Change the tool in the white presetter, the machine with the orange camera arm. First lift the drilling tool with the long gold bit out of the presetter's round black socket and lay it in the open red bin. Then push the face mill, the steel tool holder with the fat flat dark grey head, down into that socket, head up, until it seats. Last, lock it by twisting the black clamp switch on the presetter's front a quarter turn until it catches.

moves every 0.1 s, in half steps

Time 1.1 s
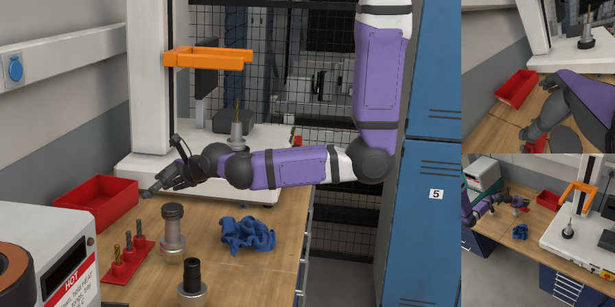C519 R455620537420560507512505599093t515490622i521603619m504605623r487605619l472601598e570581485

Rt500501500i500499500m500499500r500499500
R503496505505496497500t500505500i500496501m500495500r500495500l500497502
R509492513512492495500
R514486521519486491500t500505500m500495500r500496500l500497502
R520482525525482487500m500497500r500497500l500498501
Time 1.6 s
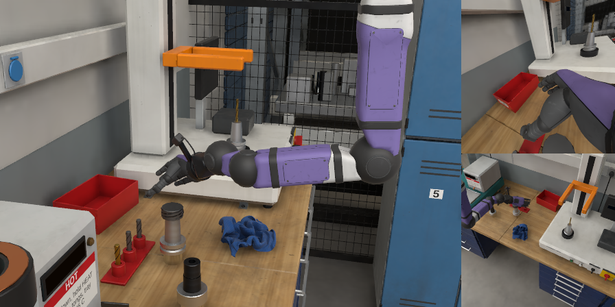C519 R457618539423563507505495600089t515496622i521600620m504600623r488600620l472598600e572581484

R521478527530480484500
R520478529530480484500i500503499r500499500
R521480527530480484500t500511501i500498501m500497500
R521480527532480485500t500501500i500500501m500499500
R523480526533480483500i500498501
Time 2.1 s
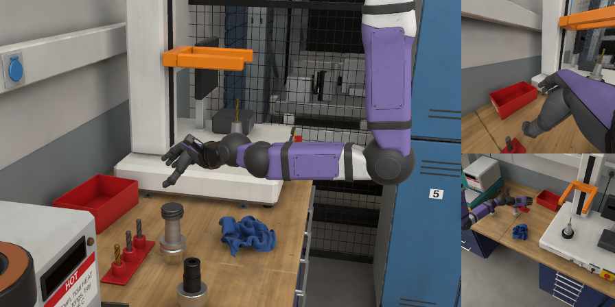C519 R462613546430571512488472595081t515502623i521599620m504597623r488598620l472597601e578580481

R521480525531482482500t500498500i500501500
R520480523531482482500t500497500i500498501m500501500
R521482521531482482500
R521482521531482480500
R521482521529482480500
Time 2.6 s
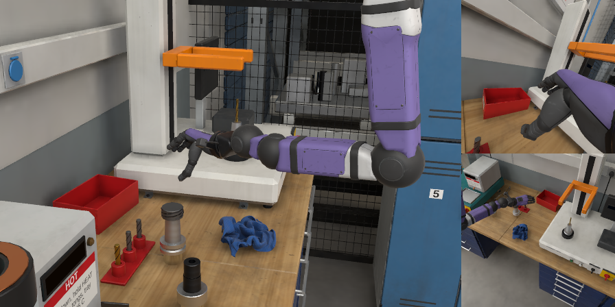C519 R468609552440577522467451581085t515497622i521598621m504598623r488598620l472597601e580579476

R521484521529484480500
R521486519529484480500
R519484519530484478500
R521486519528484477500
R521486519529484475500
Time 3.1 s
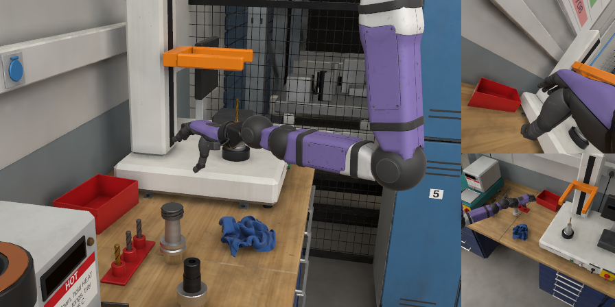C519 R475604558453581536444441559085t515497622i521597621m504598623r488598620l472597601e579579471

R521488519527484475500
R519488519527484475500
R519488519527484475500
R522488517525484474500
R521488519525484474500
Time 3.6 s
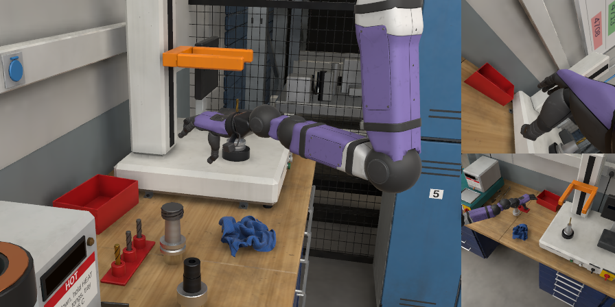C519 R481601563466580549424446536085t515497622i521597621m504598623r488598620l472597601e576579469

R521490519525484472500
R521492519523484472500
R524492518523484472500
R524490518523484472500
R524492518521484471500
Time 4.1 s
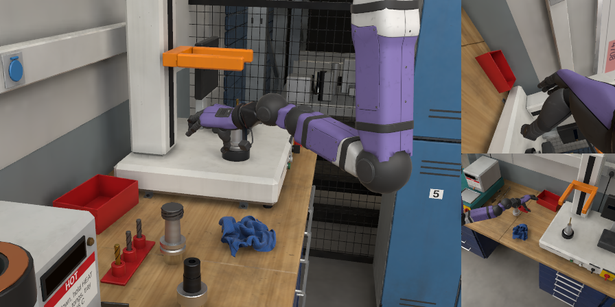C519 R487599568478576561409462514085t515497622i521597621m504598623r488598620l472597601e572580469

R524492518520484470500
R526494518520484470500
R526494516520482469500
R526494518520482469500
R525492520520484470500
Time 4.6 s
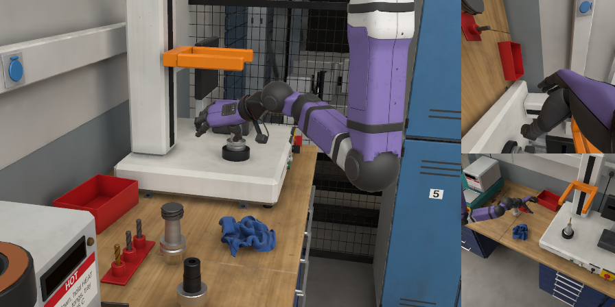C519 R494597573487569572401486495085t515497622i521597621m504598623r488598620l472597601e568580473

R524496516516486474500
R519496512513488479500
R512498508509492486500
R505498504
hold
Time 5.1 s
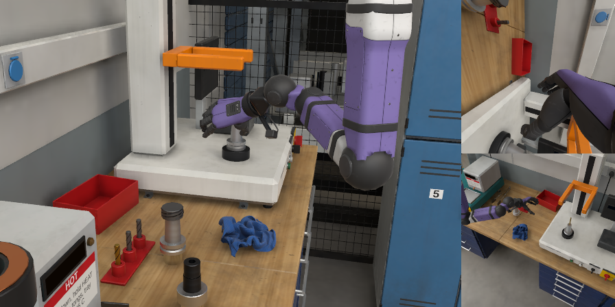C519 R497596575491564576401500488085t515497622i521597621m504598623r488598620l472597601e566581476

hold
hold
R500506500
R500518500e501518498
R500536500e501536498
R500550500e501548498
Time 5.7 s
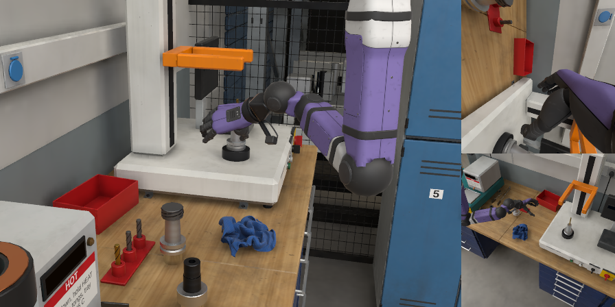C519 R497601576491564576401500488085t515497622i521597621m504598623r488598620l472597601e566584476

R500554500e501546496
R500552500e501544496
R500546500e501544498
R498536499e499544502
R499522497e498538506
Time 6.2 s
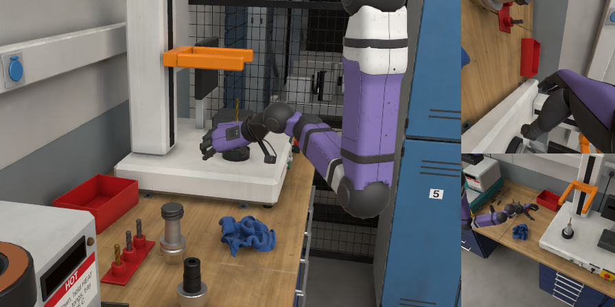C519 R497613575491564576401500488085t515497622i521597621m504598623r488598620l472597601e566595475

R500508500
hold
hold
hold
hold
B503500500
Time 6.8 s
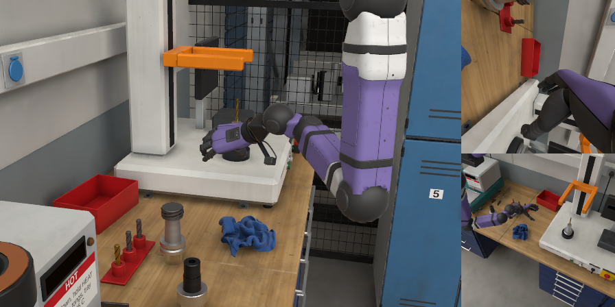C519 R497613575491564576401500488085t515497622i521597621m504598623r488598620l472597601e566598476

B513500500
B527501500
B542501500
B553501500
B561502500
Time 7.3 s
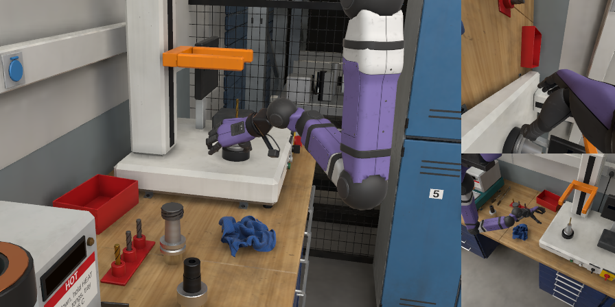C519 R501613593491564576401500488085t515497622i521597621m504598623r488598620l472597601e569598490

B565502500
B566502500
B563502500
B555502501
B545501501
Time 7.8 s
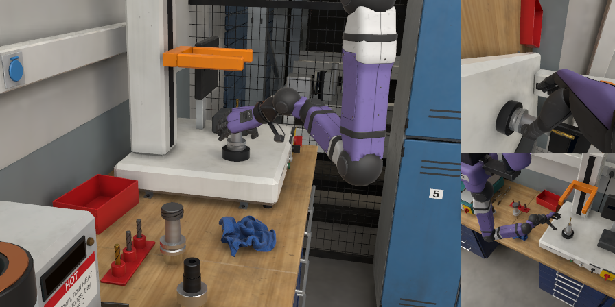C519 R506613621491564576401500488085t515497622i521597621m504598623r488598620l472597601e575598521

B531500500
B517500500
hold
hold
hold
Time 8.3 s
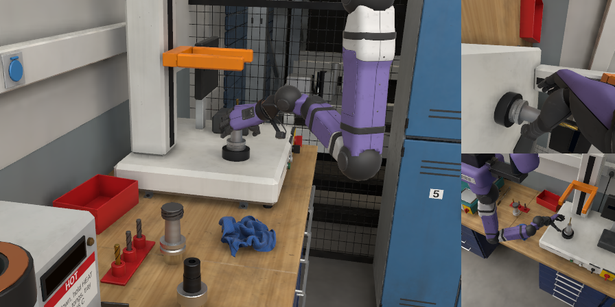C519 R508613629491564576401500488085t515497622i521597621m504598623r488598620l472597601e577598530

hold
hold
R499502504
R499516518
R495530538
R492542552
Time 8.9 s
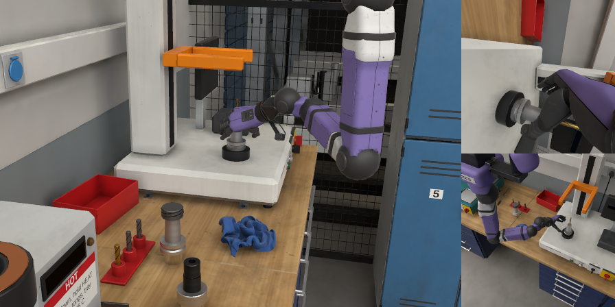C519 R508616633491564576401500488085t515497622i521597621m504598623r488598620l472597601e576598532

R491544556
R495542551
R495536544
R496522526
hold
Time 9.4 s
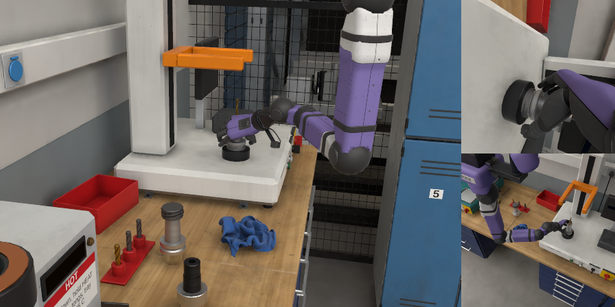C519 R506625645491564576401500488085t515497622i521597621m504598623r488598620l472597601e574598541

hold
hold
R500500500
Rt500503500i500495501m500495500r500496500l500499501
hold
Rm500495500r500496500l500498501
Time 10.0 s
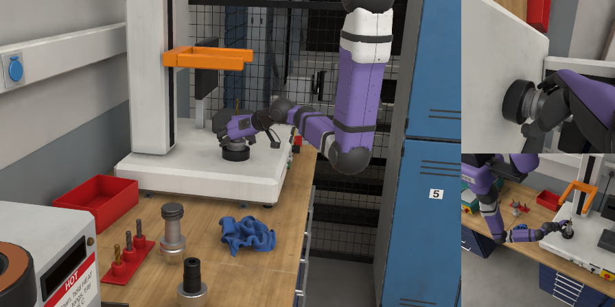C519 R506625644491564576401500488082t515498622i521595622m504596623r488596620l472597601e574598541

Rt500503500i500496501m500495500r500496500l500497501
Rt500503500i500489501m500495500r500496500l500496502
Rt500503500m500495500r500496500l500498501
Rt500503499i500494500m500495500r500496500
Rt500503500i500495500m500495500r500496500l501497501
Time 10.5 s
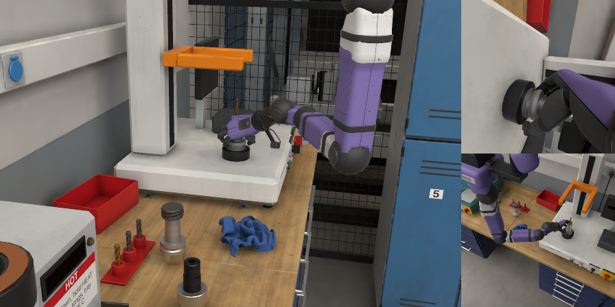C519 R506625644491564576401500488067t515503622i521583623m504587623r488590620l472593603e574598541

Rt500503500i500501500m500495500r500496500l501496501
Rt500504500i500501500m500495500r500496500
Rt500505500i500501500m500495500r500496500l500499500
Rt500505500m500495500r500496500l500502500
Rt500505500m500500499r500496500l500503499
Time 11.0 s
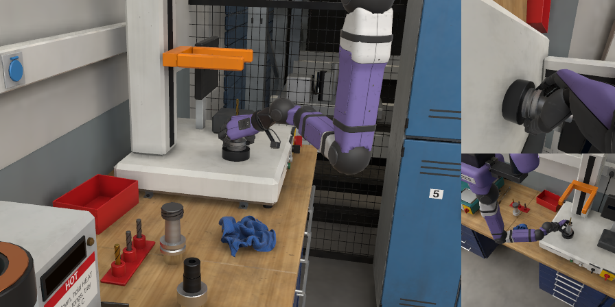C519 R506625644491564576401500488059t515508622i521583623m504581623r488583620l472590604e574598541

Rt500509499i500494500m500497499r500493500l500497501
Rt502529494i499483499m500491498l500488504
Rt504544486i499473497m500484497l500488503
R500488500t505548482i499471495m500483496l500492502
R498470499t505548482i499469495m501481496r500498500l500495501
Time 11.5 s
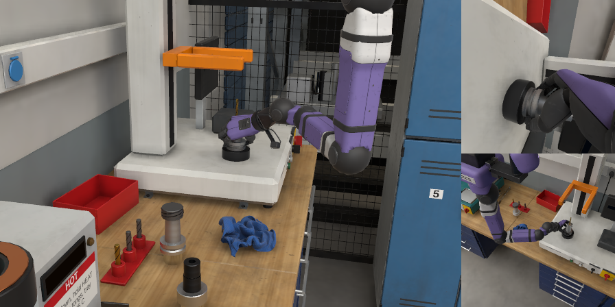C519 R506625644491564576401500488054t515513622i521582623m504581623r488577620l472579607e573598541

R497450501
R499436504t501547481i499468494
R491434495499502504500
R475444480491506508500
R450464464483508514500
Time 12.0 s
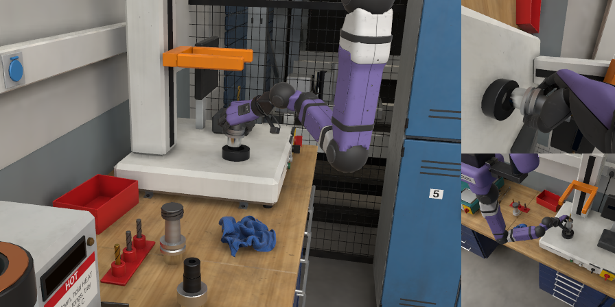C519 R504613643490566575401498489053t519513623i522582623m504581623r488575620l472576607e573598544

R433486452474510517500
R422502447469512518500
R418508447467512517500t499547480
R414512453466512517500
R413514456464512514500
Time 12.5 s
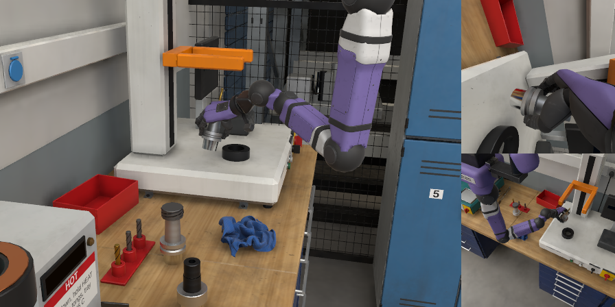C519 R488614631487579559401483500053t517513623i522582623m504581623r488575620l472576607e570598545

R408512459465514512500
R405508460464514510500
R403504462464512508500
R402502464464512508500
R405502460464514508500
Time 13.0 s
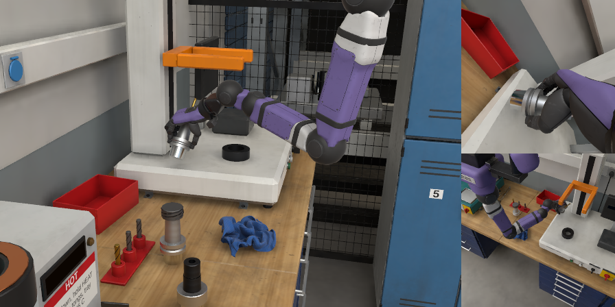C519 R462618619484594531405477520053t514513623i522582623m504582623r488575620l472576607e560596553

R407500457465514506500
R410500453465514506500
R414502453464514508500m500480495l500497500
R420508448464516508500
R423510445464516508500t505547480l500501500
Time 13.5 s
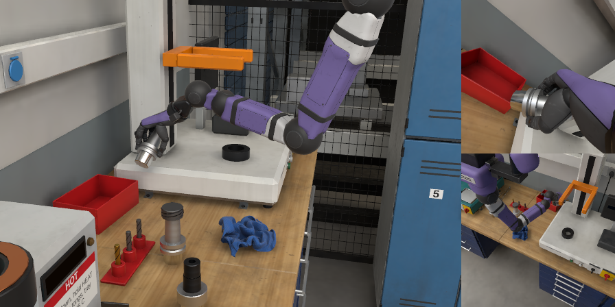C519 R439621607480598502410481539053t512513623i521582623m504582623r488575620l472574607e546592558

R423514438464516508500
R425516439466516508500
R425516439466518508500t507547480l500498500
R422516440467518511500
R420514442467520511500
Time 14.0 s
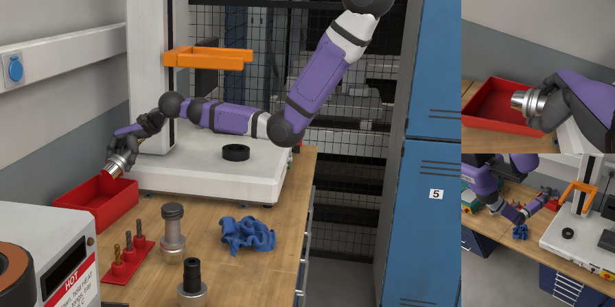C519 R420626590472593476418489556053t512513623i521582623m504582623r488575620l472575607e535587558

R418514441468520509500l500502500
R424508447470518508500
R440506456475514505500t508547480l500501500
R465502472485508502500t509547480l501497500
R483498488494504500500
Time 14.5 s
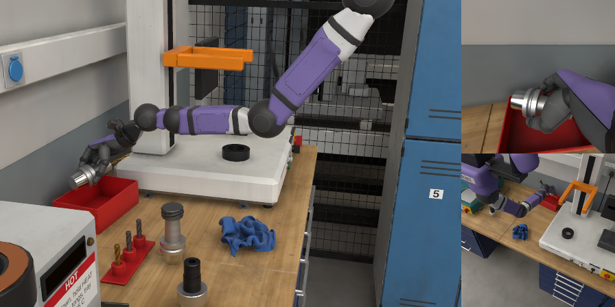C519 R404629578463584460426499567053t512513623i521582623m503582624r488575620l472577607e523581557

Rl500499500
hold
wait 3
R497492501
hold
hold
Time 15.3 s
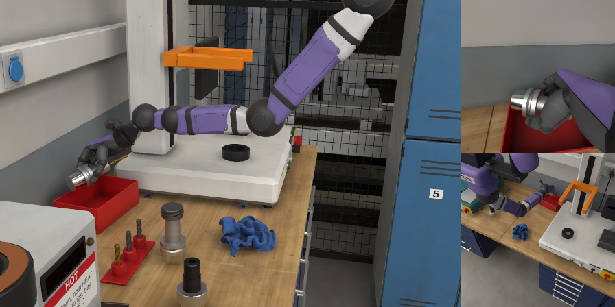C519 R402629577463583459427500568053t513513623i521582623m503582623r488575620l472575607e523581557

R498514499498502499500
R501536498494502498500
R501558496490504497500
R500562500490504497500
R497562501
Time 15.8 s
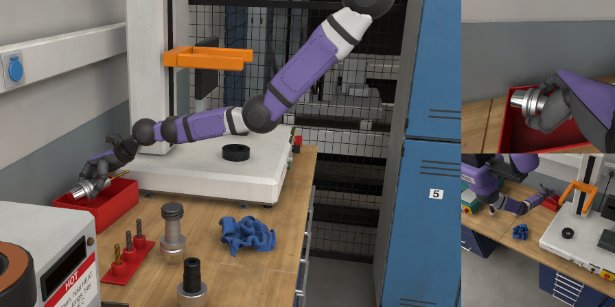C519 R402640576463582456428505569053t513513623i521582623m503582624r488575620l472575607e520579558

R499554502496502499500t509547479l500501500
R499542502
R499528502
R497518503
R497514503
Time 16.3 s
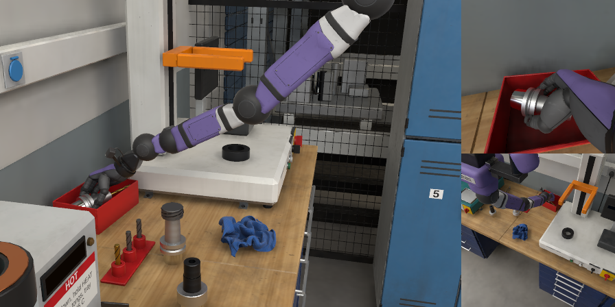C519 R403652576463581455429507570053t516514623i521583623m503582624r488575620l472576607e515574560

R497508501
hold
hold
Rt505546480
hold
R497500501t502526494i499483499m501490498
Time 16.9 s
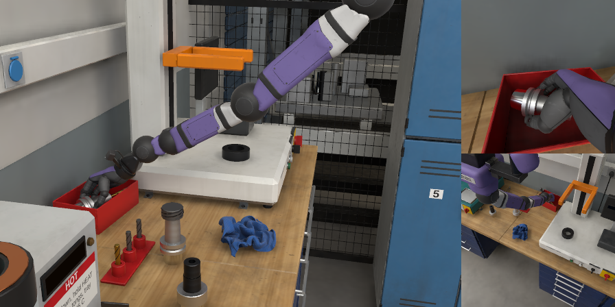C519 R403653576463581455429507570053t515514623i521583623m503582624r488575620l472576607e513572560

Rt501500500i500501500m500499500
Rt501498500i500502500m500501500r500502500l500502500
Rt502498500i500503500m500502500r500503500l500503499
Rt502498499i500504500m500503499r500505500l500504499
R502502501501500498500t501493498i500507499m500507499r500510500l500510498
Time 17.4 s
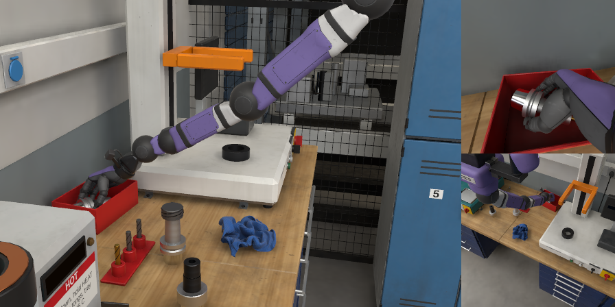C519 R402652576463581455429506570061t516510623i521587623m503585624r488578620l472579607e512572561

Rt500487498i500510498m501512499r500514500l500514496
Rt499492500i500506499m501507500
Rt499499500i500501500m501501500l500506498
Ri500497501m500497500
R500488500t499503500
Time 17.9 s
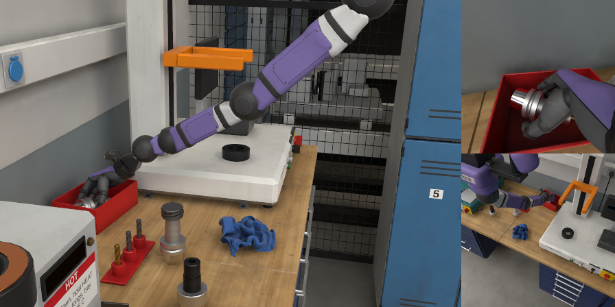C519 R402653576463581455429507570076t516502622i521593622m504593623r488592620l472592603e512572561

R500464500
R503440499
R503424499
R514426494499498502500
R539438483496494505500
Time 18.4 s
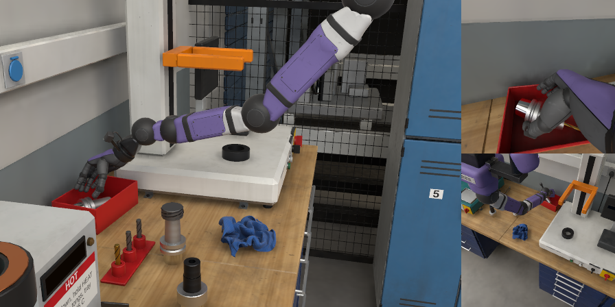C519 R403638576463581455429506570074t515503622i521592622m504592623r488592620l472592603e521580558

R573458468495492509500
R595472458495490511500
R605478451494488513500
R607482451492490512500
R607482451493490510500
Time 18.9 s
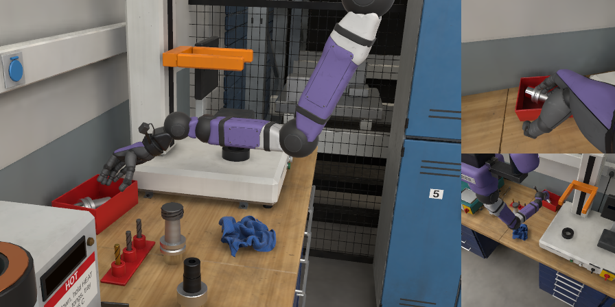C519 R425630566460576449423502564074t515503622i521592622m504592623r488592620l472592603e546593551

R607486451493490508500
R607488451493492508500
R607490451491492508500
R608488450492492506500
R605486451494492506500
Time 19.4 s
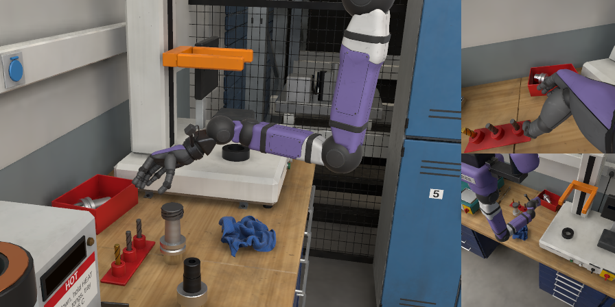C519 R449627555459571443419500559074t515503622i521592622m504592623r488592620l472592603e571598541

R604484448494494506500
R603484450492494504500
R591484455493494502500
R574486464495496503500
R548490475
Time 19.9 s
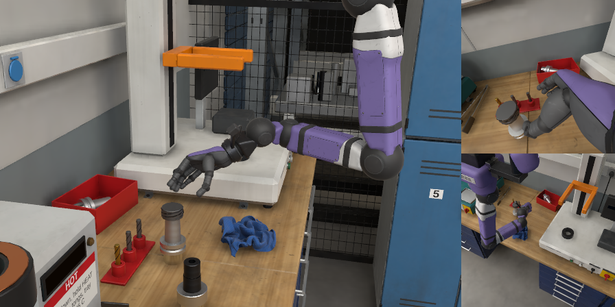C519 R475622541458566438417500555074t515503622i521592622m504592623r488592620l472592603e590596526

R523496488497498501500
hold
hold
hold
hold
hold
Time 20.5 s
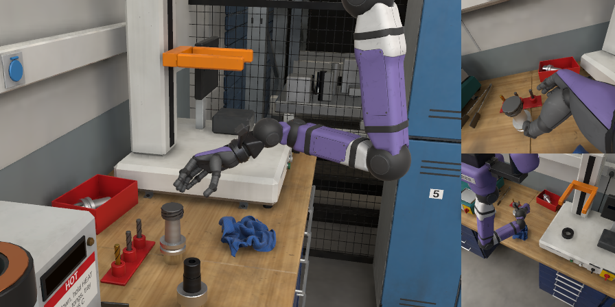C519 R478621540459565437416500555074t515503622i521592622m504592623r488592620l472592603e592595524

R500502500
R503502499
R503502499
hold
hold
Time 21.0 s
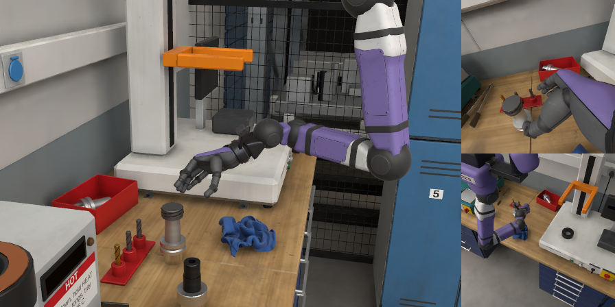C519 R479622540459565437416500555074t515503622i521592622m504592623r488592620l472592603e592595524

R490514486t500504500i500496501m500496500r500497500l500497501
R480530471i500495501m500495500r500496500l500496502
R473542458t500504500m500495500
R471546458i500499500m501500500r500497500l500498501
R469546457t501511500i500495501m500497500
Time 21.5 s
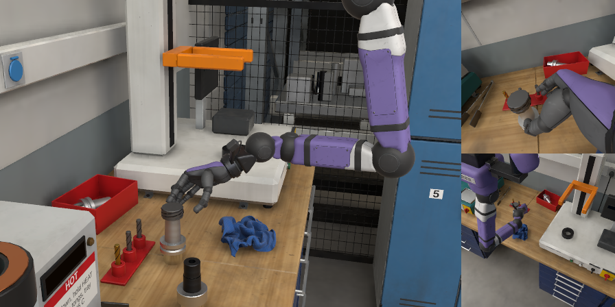C519 R474629533459565436416500554065t515507622i521587623m504587623r488588620l472588604e596595529

R471546458t500501500i500499500m500499500l500499500
R473540460t501511499i500494500m500495499
R479534466t501525495i500486500m500491499
R488520479t500501500i500502500m500499500
Rt499488501m500504501l501498501
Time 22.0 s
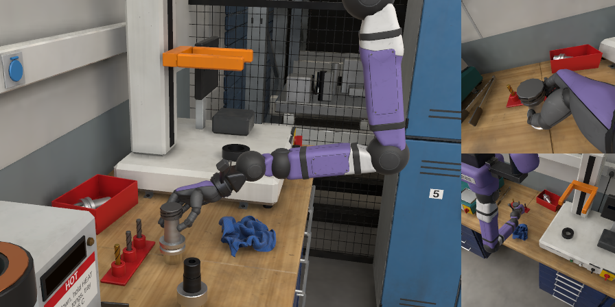C519 R468638524459565436416500555044t516521621i521580624m504582622r488587620l472587605e595596535

Rt499482501i500510499
R500500500t499490500i500504499m500503500l500499500
Rt500497500i500501500l500501500
Rt500501500
Rt500503500i500495500m500495500r500496500l500496501
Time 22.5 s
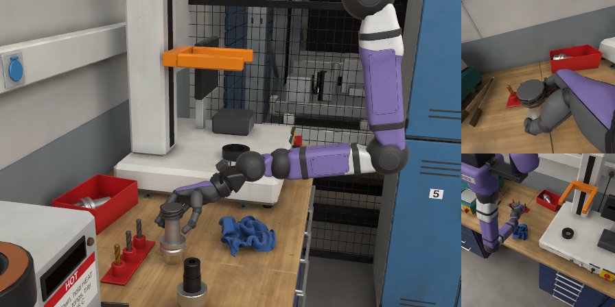C519 R467638524458565437416500555062t515509622i521586623m504586623r488587620l473587605e594596536

Rt500504500i500497500
Rt500504500m500495500r500496500
Ri500498500m500495500r500496500l500498501
Rt500503500i500497500m500495500r500496500
Rt500503500m500495500r500495500l500498501
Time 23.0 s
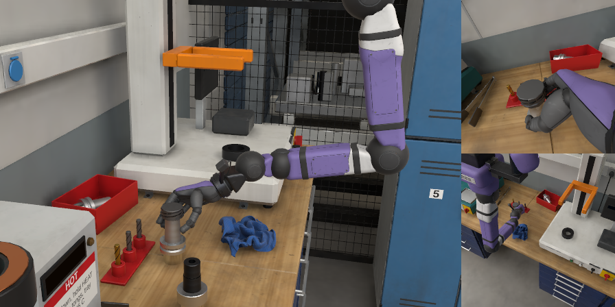C519 R467638524458565437416500555050t515514622i521581623m504577623r488580620l472582606e595596536

Rt500503500i500497500m500495500r500495500l500496501
Rt500503500i500497500m500495500r500495500l500495501
Rt500503500m500495500r500494500l500495501
Rt500503500i500498500m500495500r500494500l500495501
Rt500503500i500495500m500495500r500494500l500495500
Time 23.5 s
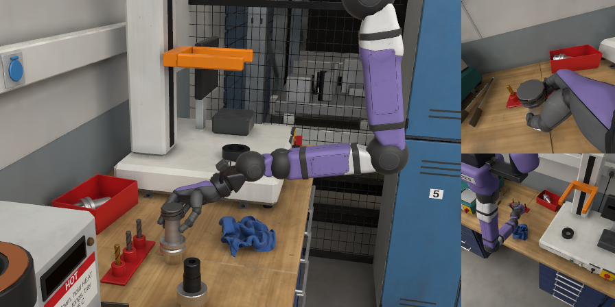C519 R467638524458565437416500555041t515518622i521577623m504571623r488571620l472574608e595596536

Rt500504500m499500500r500494500l500495500
R500500500t500504500i500493500m500501500r500494500l500496500
Rt500505500i500493500r500494500l500494500
Rt500505500i500493500r500494500l500494500
Rt500507498i500495499m500497499r500499499l500497500
